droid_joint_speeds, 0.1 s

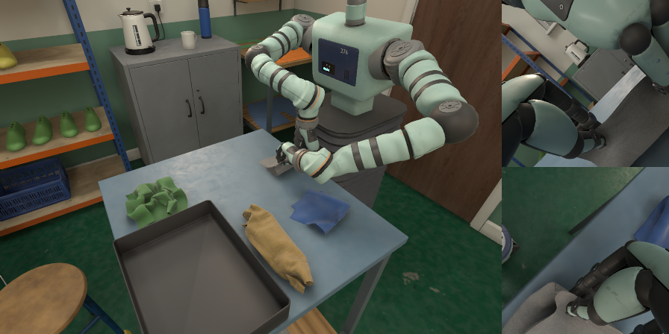R joints 97 3 -78 77 -125 95 154, 371 149 56, 0 -53 -85, 0 85 -53, 0, tips 11 31 105, 17 43 105, 5 44 106. L joints 67 72 -81 99 -23 50 59, 453 149 57, -1 -54 -84, 0 84 -54, 0, tips 13 -31 105, 18 -41 105, 5 -40 105. Torso joints 203. Base. Camera 912 711 576, -42 -68 -60, -85 53 -1

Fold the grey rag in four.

[0.01, -0.17, -0.05, -0.26, 0.03, 0.00, -0.10, 1.00, 0.000, 0.000, 0.000, 0.000, 0.000, 0.000, 0.000, 0.000, 0.000, -0.07, 0.00, 0.01, -0.07, -0.01, 0.09, -0.11, 1.00, 0.000, 0.000, 0.000, 0.000, 0.000, 0.000, 0.000, 0.000, 0.000, 0.000, 0.000, 0.000, 0.00]
